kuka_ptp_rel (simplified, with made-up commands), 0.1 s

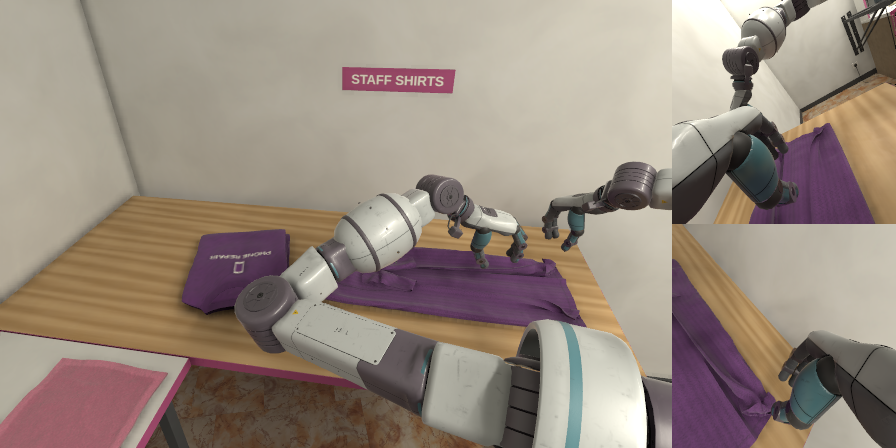R joints 145 25 -108 99 -102 48 -132, 800 99 918, 2 2 -100, 82 57 3, 36, tips 21 30 153, 30 86 155, 6 86 155. L joints 78 74 -29 123 106 -59 -26, 620 253 943, 15 -21 -96, -40 88 -26, 51, tips 21 -23 153, 30 -94 154, 6 -94 155. Torso joints 276. Base. Camera -284 340 1573, 79 30 -54, 34 -94 -2

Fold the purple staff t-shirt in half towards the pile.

R: GRIP(36.1)
L: PTP_REL {A1 2.61, A2 -0.14, A3 -2.54, A4 -0.04, A5 0.36, A6 -0.29, A7 0.26}
